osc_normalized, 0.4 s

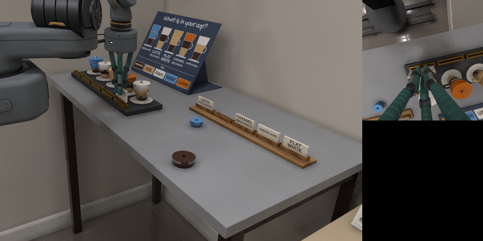R 472 272 72, 0 6 -100, -50 87 5, 10. Base. Camera -19 -727 444, 55 74 -39, 81 -58 5

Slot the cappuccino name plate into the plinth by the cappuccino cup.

[0.000, 0.019, -0.014, 0.014, -0.002, 0.000, 1.00, 0.000, 0.000, 0.000]
